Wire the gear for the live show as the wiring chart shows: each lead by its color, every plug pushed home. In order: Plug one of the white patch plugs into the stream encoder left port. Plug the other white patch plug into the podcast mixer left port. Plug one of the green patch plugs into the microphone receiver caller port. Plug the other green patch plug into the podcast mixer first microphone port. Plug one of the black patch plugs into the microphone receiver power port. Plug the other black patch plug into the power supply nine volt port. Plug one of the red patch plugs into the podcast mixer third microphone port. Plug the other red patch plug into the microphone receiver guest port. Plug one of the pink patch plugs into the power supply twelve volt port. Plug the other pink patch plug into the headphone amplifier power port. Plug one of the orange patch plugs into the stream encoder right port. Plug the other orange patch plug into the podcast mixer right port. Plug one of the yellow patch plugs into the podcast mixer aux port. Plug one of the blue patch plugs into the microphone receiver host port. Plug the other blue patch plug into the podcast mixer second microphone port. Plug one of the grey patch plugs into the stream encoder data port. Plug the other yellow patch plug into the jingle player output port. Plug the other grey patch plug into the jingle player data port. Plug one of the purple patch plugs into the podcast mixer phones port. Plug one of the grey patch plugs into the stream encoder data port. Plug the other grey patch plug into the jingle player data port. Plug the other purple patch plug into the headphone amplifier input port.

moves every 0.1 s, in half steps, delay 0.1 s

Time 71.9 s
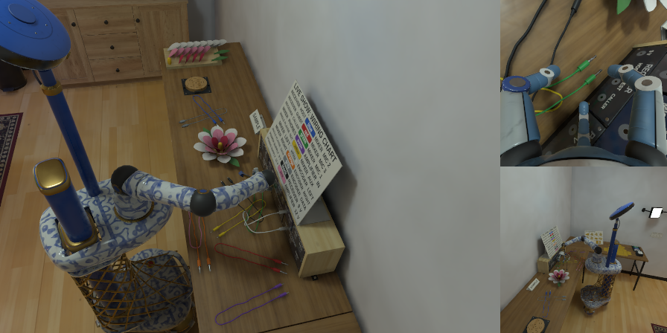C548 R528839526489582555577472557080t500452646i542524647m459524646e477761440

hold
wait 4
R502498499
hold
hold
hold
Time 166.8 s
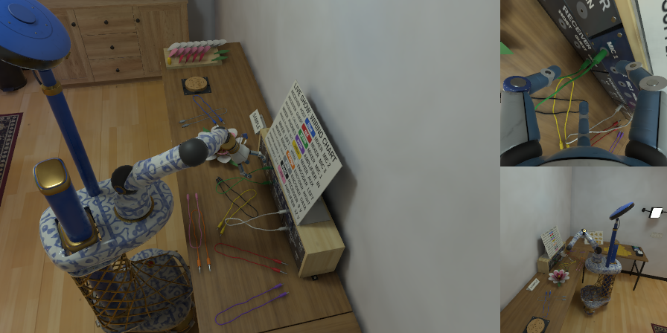C548 R516813534557582507551471419086t500453647i550529647m459525647e464719462

R429442482i492495500
R447450488i495497500
R464464491
R483482496
hold
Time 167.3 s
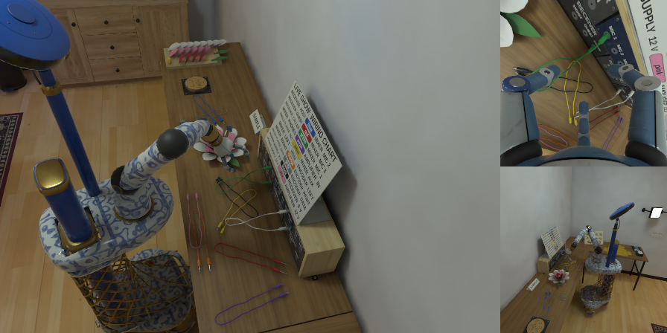C548 R504802531557582507551472419080t500452646i542524647m459525647e452709459

hold
hold
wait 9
R500498500500498500500
R505492502501496497500e489494500
R512482504501490493500e481488497
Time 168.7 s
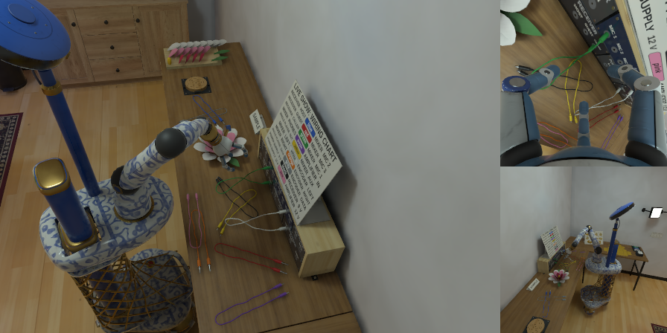C548 R504802531556582507552472419080t500452646i542524647m459525647e451709459

R520468507502484488500e475484491
R528452510502476484500e467480488
R533438512500470478500e456474488
R534426514497462473500e443470489
R532418515493456468500e434468493
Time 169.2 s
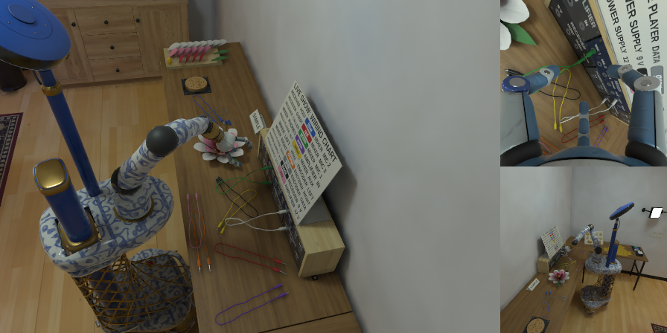C548 R511790534564574519562464431080t500452646i542524647m459525647e441703456

R528412514486448462500e428466500
R520412517478442457500e424466510
R509420520469438457500e421468523
R497432523462436457500e421472535
R489446524459436459500e428476545
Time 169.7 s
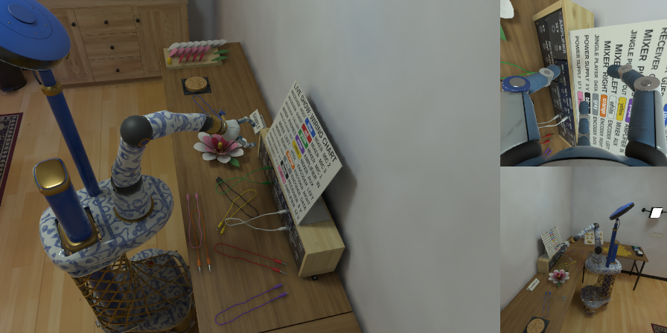C548 R516768540571557542569431476080t500452646i542524647m459525647e421694461

R484464524457438466500e441482551
R482480525459446474500e458490555
R482492529464452482500e469494561
R483504533470460491500
R487520531474466500500e497502564
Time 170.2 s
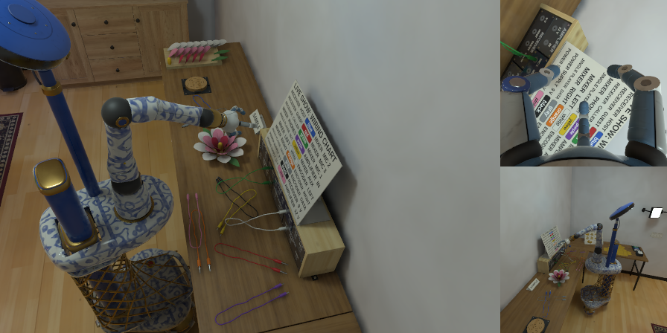C548 R512762547560558555547419534080t500452646i542524647m459525647e410691477

R489536526474468506500e510506565
R492556516475472513500e524510563
R489568509475472519500e537514558
R488578498476474525500e549518549
R486582488478476531500e559522538
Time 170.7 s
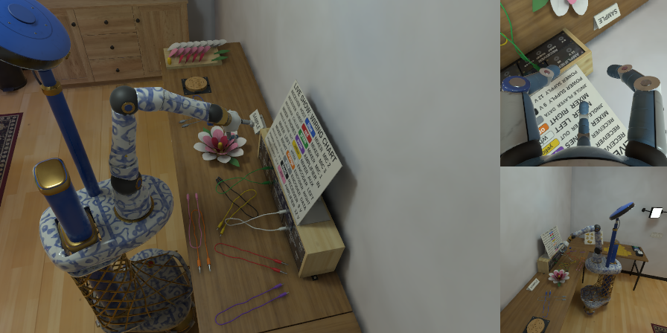C548 R508776552538576553541435564080t500452646i542524647m459525647e417694493

R485582480482478534500e566524529
R483578475486482534500e570524516
R481570471489482535500e570526507
R480560467493484535500e570526497
R480550467497486534500e564526488
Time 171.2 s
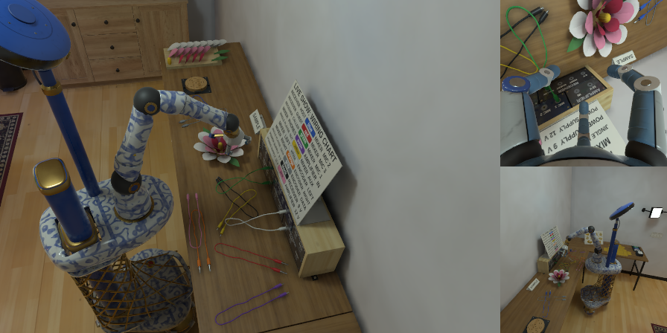C548 R502797546503589545544458579080t500452646i542524647m459525647e434701496

R482540468498488531500e560524483
R484530472501490528500e554524479
R487522473502492525500e546520476
R487516475502494521500e537520476
R490510480503494518500e530516479
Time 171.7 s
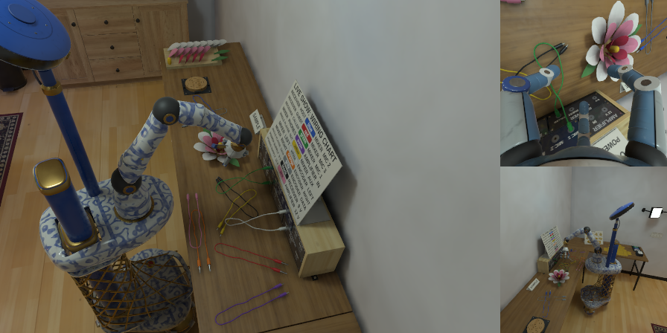C548 R497806538476586544546470584080t500452646i542524647m459525647e448706491

R491506484504496514500e523512482
R495504489504498509500e516508487
R500502494502498506500e510506492
R499500498
hold
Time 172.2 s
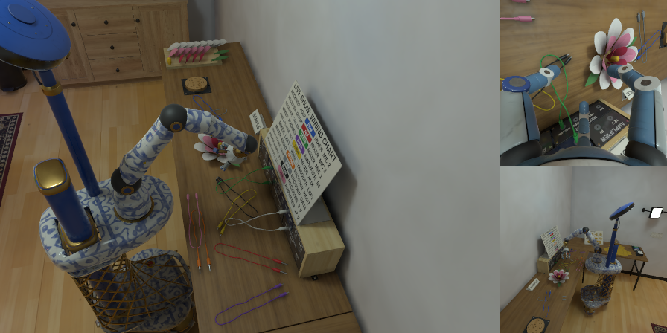C548 R495807536467582546546472584080t500452646i542524647m459525647e451708488

hold
R500516500
R500536500
R500558500
R500574500
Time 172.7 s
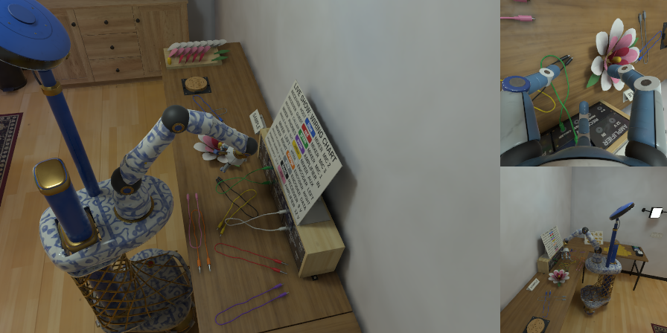C548 R495812536467582546546472584080t500452646i542524647m459525647e455711489

R497586503
R495590509
R488584518
R483568522
R483550522
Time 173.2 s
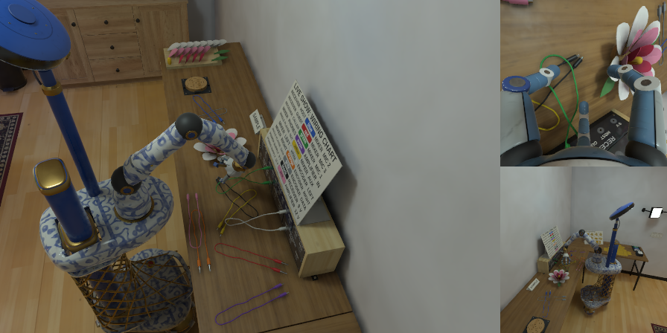C548 R493834538466582546546472584080t500452646i542524647m459525647e464721491

R488532518
R493516509
hold
hold
hold
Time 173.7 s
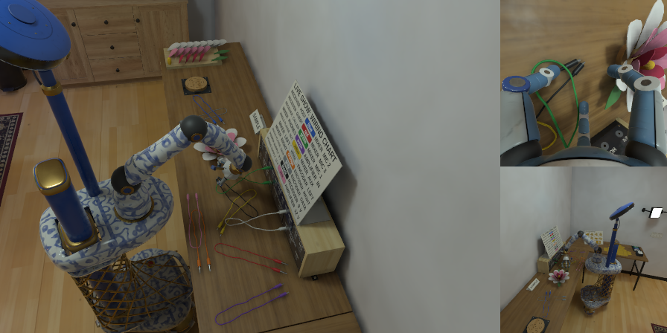C548 R491840541467582546546472584080t500452646i542524647m459525647e466723493

R498498510502498495500
R494498522505494491500
R493500535510488487500
R493500544513486484500
R492504547515486483500
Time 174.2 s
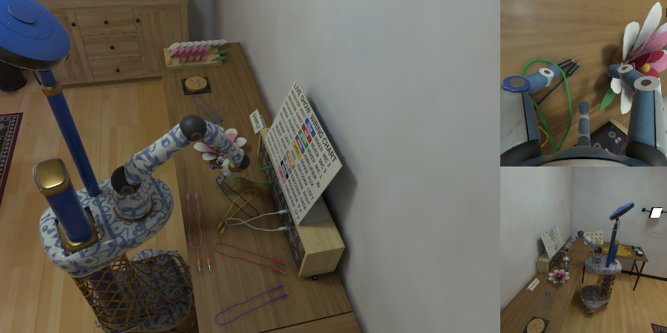C548 R490840547470582548539465585080t500452646i542524647m459525647e465723493

R492508542513486486500
R494518526509490490500
R498524512
R499518503
hold
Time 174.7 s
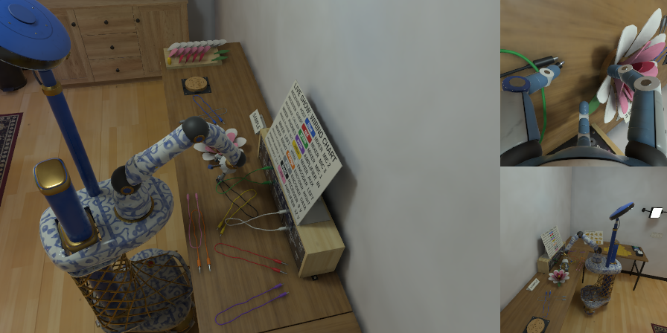C548 R489844554473581552528455585080t500452646i542524647m459525647e468726494

hold
hold
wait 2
R500504500
R500508500
R500512500
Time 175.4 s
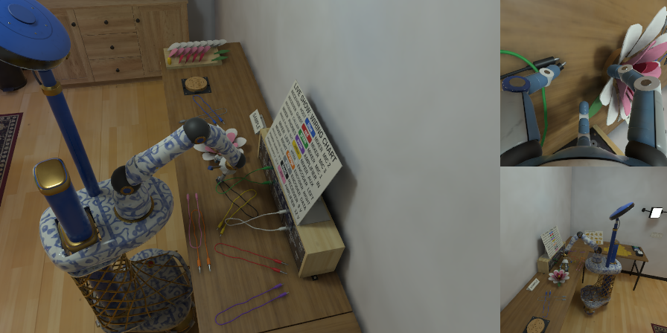C548 R489845554473581552528455585080t500452646i542524647m459525647e468727494

R500512500
R500512500e505508507
R500498500e500500500
hold
hold
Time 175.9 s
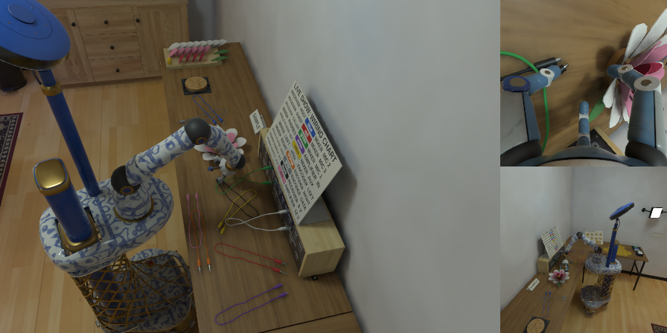C548 R489846554473581551528456585079t500452646i542524647m459525647e469728494

hold
hold
Rt500499501
R499500498
R490502491
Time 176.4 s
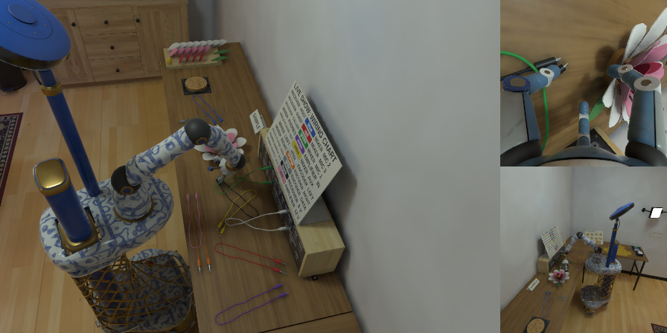C548 R488846554473581552528455585080t500452647i542524647m459525647e469728494

R479504485t500499500
R473504481503498501500
R470502480
R472500479500500500500t500500499
R470500480
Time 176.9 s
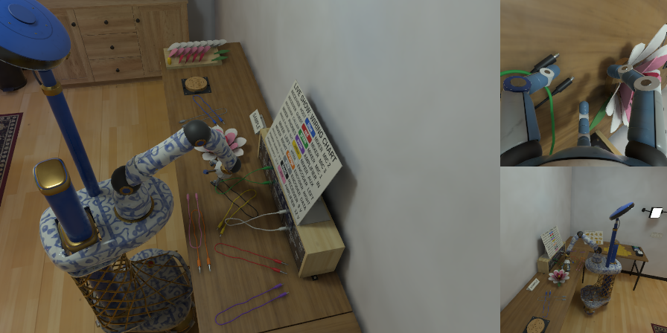C548 R481847549473581552528455585080t500452647i542524647m459525647e468725489

R470500480
R470500480
R473500481
R477500481
R485500489
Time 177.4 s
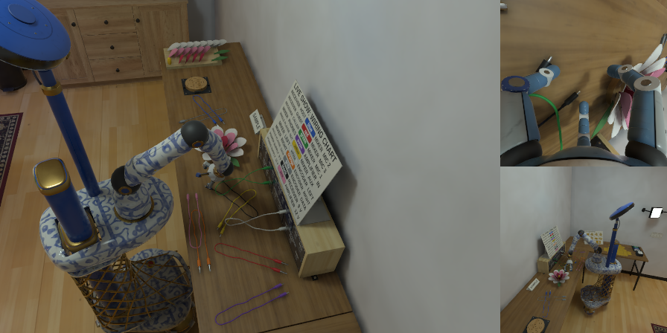C548 R474847544473581552528455585080t500452646i542524647m459525647e467723485

hold
hold
hold
hold
R500484500t500503501i498499500m502498500
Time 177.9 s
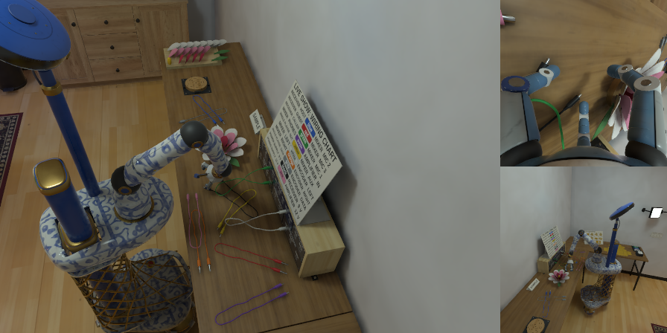C548 R474847544473581552528455585080t500452646i542524647m459525647e467723485

R503470501t500508496i493496495m507495495
R519470503494500507500t500512491i490494490m510494490
R535482507488500514500t500512489i490494488m510494488
R546498511485500517500t500512490i490494490m510494490
R548512510485500515500t500506498i499499501m501499501
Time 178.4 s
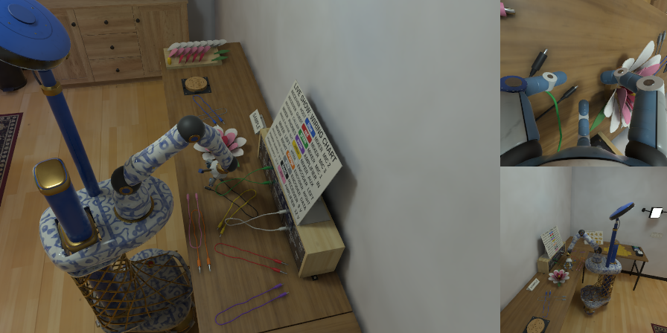C548 R480842545466582547531463587049t500468635i528516635m472516635e465721491

R540516507486500513500i495497501m504497501
R526512506490500508500t500494503i498499498m502499498
R512506504495500504500t500497497i499500496m501500496
Rt500502496i501501497m500501497
Rt500505497i499500499m501500499
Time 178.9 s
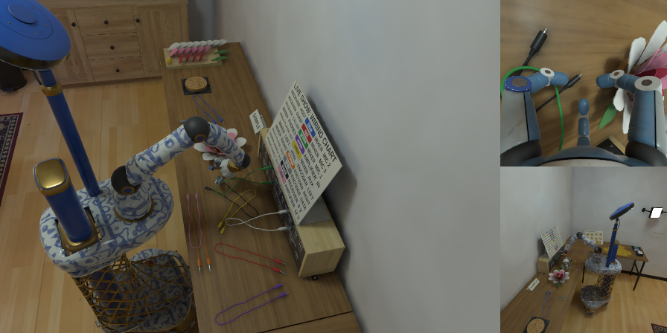C548 R486844546460582540533472590045t500468634i526515633m474515633e468727496

Rt500501500i498499499m502499499
Rt500502499i492495496m507495496
Rt500502500i499499500m501499500
R500502500t500505499i499499501m501499501
R496510506500504500500t500505500i498499502m502499502
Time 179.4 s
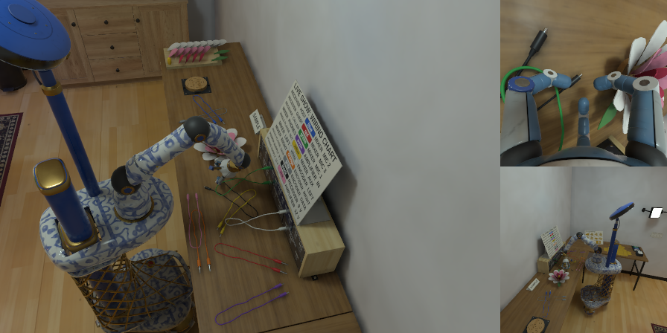C548 R486845546460582541533472590036t500473633i522513632m478513632e468727496

R491522510500508500500t500505500
R491528510t500499500i499500500m501500500
R493526505500504500500t500502499i496498498m504498498
R498524501t500501500i499499500m501499500
R501524497t500502499i496498498m504498498
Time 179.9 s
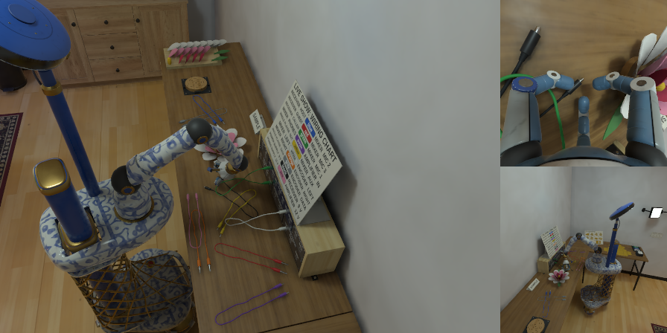C548 R484851548462582542537472588028t500477632i518511632m481511632e470731497

R510516492t500506497i492495496m508495496
R515508483t500501501i501500501m499500501
R517502480t500499501
R517500480e503504497
R516500482
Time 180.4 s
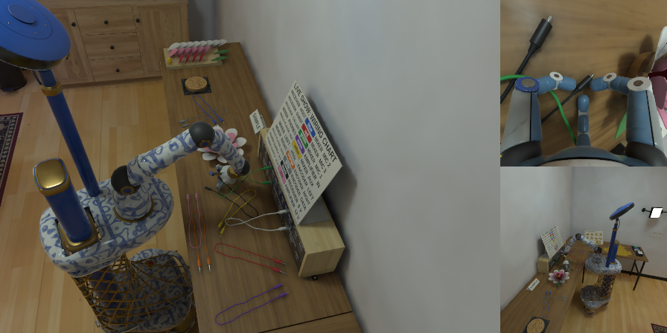C548 R488853544462582542537472588026t500478632i518510632m482510632e472733496

R512498486m499501500
R501498497
R493496509
R491498510
hold
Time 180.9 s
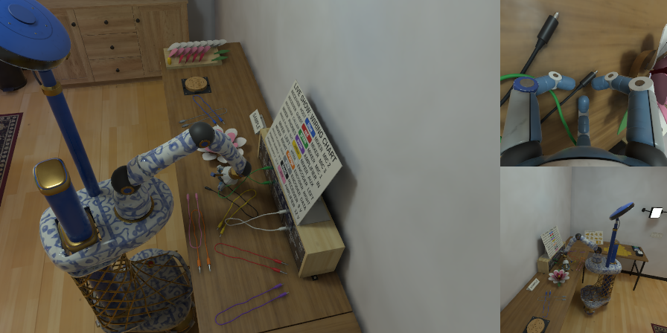C548 R488853544462582542537472588028t500478632i519511633m481511632e472733496

hold
hold
R500502500
R500504500
R500508500
R500508500
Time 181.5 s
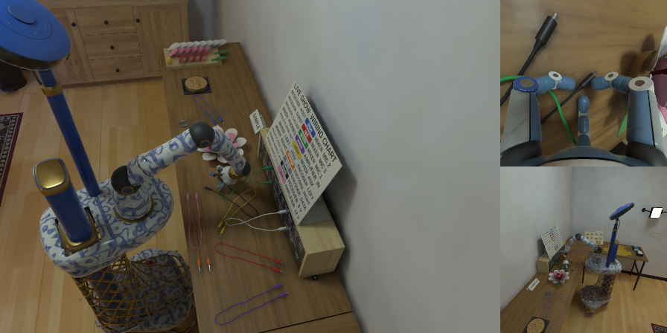C548 R488854544462582542537472588028t500478632i519511633m481511632e472734496

R500510500
R500510500
R500498500t500500501
hold
hold
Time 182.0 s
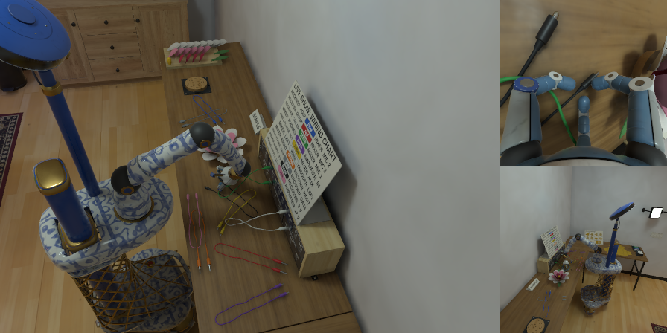C548 R488854544462583542537472589027t500478633i519511633m481511632e472734496

R500500500
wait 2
R500504500t500504500i496498500m503498500
R500506500t500505500m504498500
R500508500t500505500i495498500m504498500
R501508502t500504500i495498500m504497500
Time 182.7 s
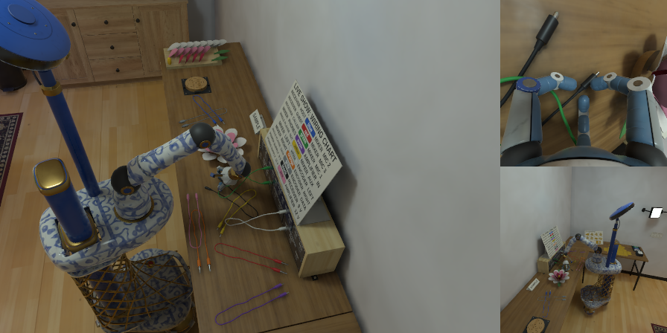C548 R488855544462583542537472588021t500482632i516509633m484510632e472734496

R501508502t500504500i496497500m504497500
Ri496497500m504497500
R501508502t500504501i496497500m504497501
R501510502t500504501i499500500
Rt500504500m504497500
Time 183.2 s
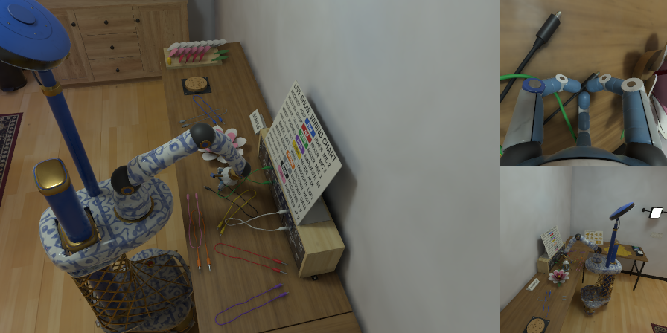C548 R488855544462583542537472588008t500488633i512506633m490506633e473735496

Rt500505500m504497500
Rt500500499i499500500m502498500
Rt500504498i494497497m505496496
R499504503
R499498503t500504498
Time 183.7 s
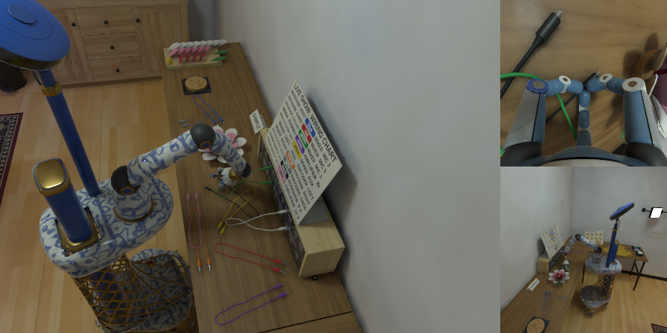C548 R488855544462583542537472588006t500490633i512506632m492506633e473735496

R499490503t500504497i494497497m505496495
R498482501t500505497i495498498m506495495
R499474498t500506496i495498498m507495494
R499468498i496498498m508494493
R500460500t500507496i496498498m508493493
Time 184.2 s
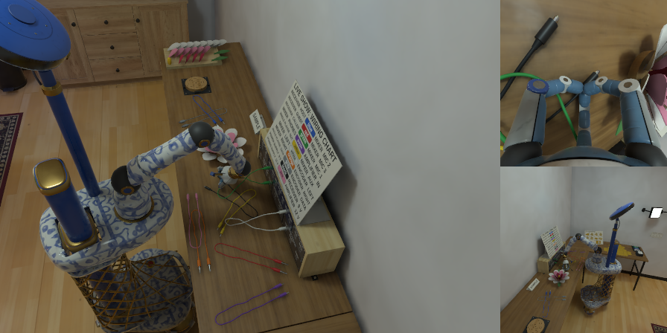C548 R488850544462583542537472588001t500491633i507504629m493506633e471731495

R500450500t500507495i495498497m509493492
R500442500t500508495i495497497m510492492
R500438500
R498438501
R497446499i495497496
